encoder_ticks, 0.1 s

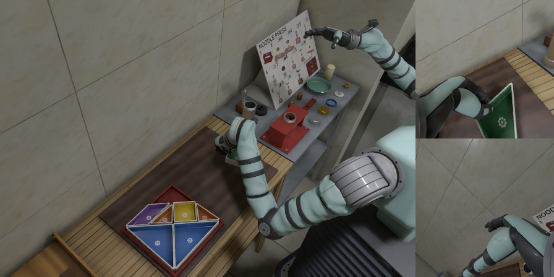R joints 50 47 -15 117 -103 42 -111, 492 -52 432, -20 98 6, 98 20 0, 81, tips 13 -10 103, 18 89 104, 3 90 105. L joints 25 21 8 117 68 -133 94, 484 283 95, -6 -34 -94, -85 -48 23, 0, tips 12 -33 104, 17 -45 105, 3 -45 105. Torso joints 217. Base. Camera -125 819 1015, 55 -40 -73, -55 -83 4
2619,2578,1878,3375,873,2522,789,81,13,-10,103,18,89,104,3,90,105,2328,2290,2135,3380,2824,532,3112,0,12,-33,104,17,-45,105,3,-45,105,217,0,0,2048

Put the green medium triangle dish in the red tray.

2619,2578,1878,3375,873,2522,790,81,13,-10,103,18,89,104,3,90,105,2322,2331,2169,3351,2891,576,2986,0,14,-45,100,17,-38,102,3,-42,103,217,0,0,2048
